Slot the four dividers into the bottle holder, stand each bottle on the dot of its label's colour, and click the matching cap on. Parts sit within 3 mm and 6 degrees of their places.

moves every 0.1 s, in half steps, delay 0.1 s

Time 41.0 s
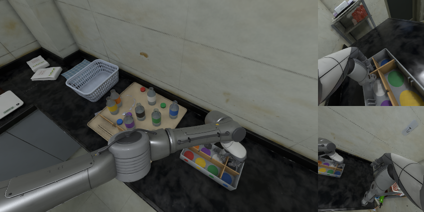C553 R569564227500600500582500558104t509490633i525612635m507613635r489613631e566541132 L572662292500600493418504557005t516465634i517434635m507453573r489455566e474590280

L462436507499498498500t500499500m500499504r500501505
L438436516m500499505
L414442523497496499500m500500502r500501502
L403450527497492499500m500500502
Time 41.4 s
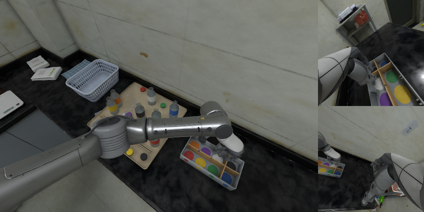C553 R569564227500600500582500558104t509490633i525612635m507613635r489613631e566541132 L560649295501600494417505555004t516464634i517434635m507453579r489456571e454596297

L400458531498490501500m500500502
L398466532498486501500
L398470532497480499500
L398472530497474497500
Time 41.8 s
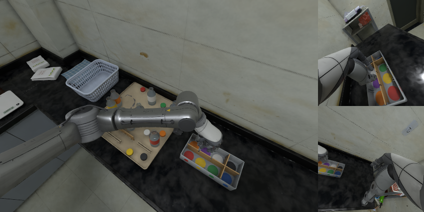C553 R569564228500600500582500558104t509490633i525612635m507613635r489613631e566541132 L539641302503600494411506545004t516464634i517434635m507453580r489457571e429600308

L398476530497472499500
L406480529497468499500
L418482526497466499500
L427486522499466498500
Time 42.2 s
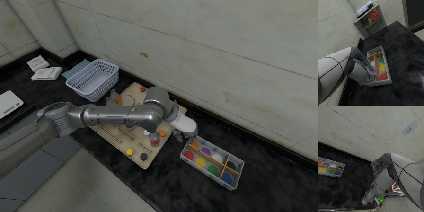C553 R568564228500600500582500558104t509490633i525612635m507613635r489613631e566541132 L519637307507600494403508523004t516464634i517434635m507453581r489457571e405601312

L433488520499468498500
L436490517499468498500
L438490518501466497500
L440492517501466497500
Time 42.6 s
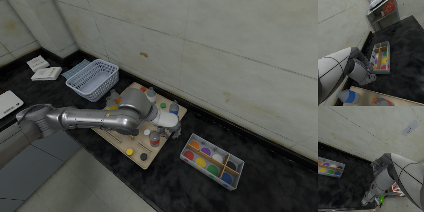C553 R569564228500600500582500558104t509490633i525612635m507613635r489613631e566541132 L505634312510599497401510499004t516464634i517434635m507453581r489457571e388603310

L443494514501466497500
L445494513503466497500
L448494514503466497500
L448498514502466499500
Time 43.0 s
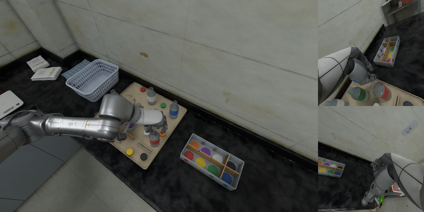C553 R569564228500600500582500558104t509490633i525612635m507613635r489613631e566541132 L493633315514599501405514474004t516464634i517434635m507453581r489457571e376606306

L448500514502466499500
L448502514504468499500
L447502512504468499500
L447506512504466500500
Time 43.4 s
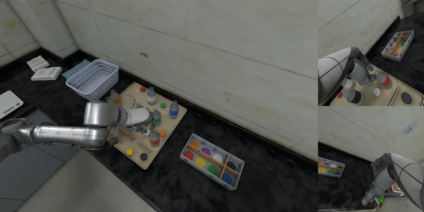C553 R569564228500600500582500558104t509490633i525612635m507613635r489613631e566541132 L482633319515599506414516451004t516464634i517434635m507453581r489457571e367610299

L447510512504466500500
L444516516504466499500
L442524516503466501500
L439540515503466501500
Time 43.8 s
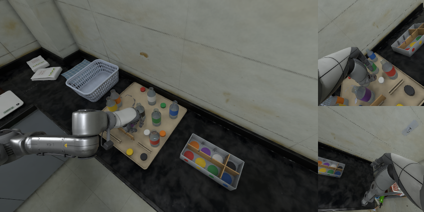C553 R569564228500600500582500558104t509490633i525612635m507613635r489613631e566541132 L470636322514598511429518432004t516464634i517434635m507453581r489457571e360616291

L439554515504468500500
L451566513504478500500
L469568508503486501500
L484556504
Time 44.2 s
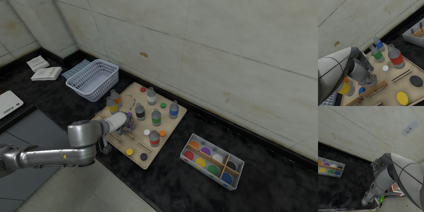C553 R568564228500600500582500558104t509490633i525612635m507613635r489613631e566541132 L460649325512598515442519421004t516464634i517434635m507453581r489457571e354623280

L494538500
L497518499
hold
hold
